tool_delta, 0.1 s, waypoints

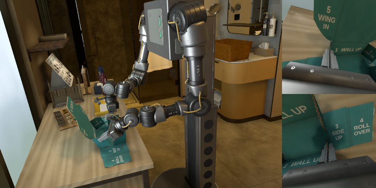R -233 594 1181, -8 100 -2, -26 0 97, 2. L -256 572 941, -82 56 11, 5 -12 99, 2. Base. Camera 641, -3 35 94, 100 9 0

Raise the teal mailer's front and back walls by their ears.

R499500507500495501498 L496500498500506503498 B500500500
